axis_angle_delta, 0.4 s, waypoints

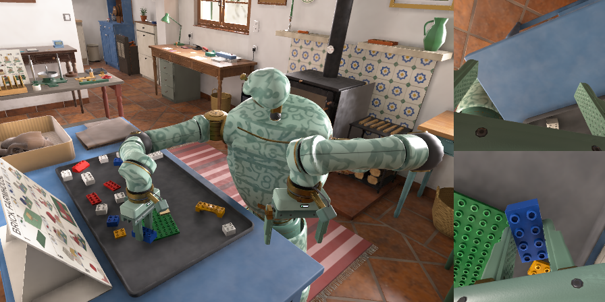R 625 -204 60, 1 0 -100, 100 5 1, 30. L 568 196 182, 1 -1 -100, 53 -85 1, 110. Base. Camera 1105 281 664, -80 -39 -46, -46 89 4

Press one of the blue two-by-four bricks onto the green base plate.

right position: -4.9 -1.4 -0.5; rotation: 0.01 0.02 -1.00 27.3; gripper: 2.0
left position: 0.0 0.0 0.0; rotation: 0.02 -0.96 -0.27 0.3
base: 0.0 -0.1 0.0
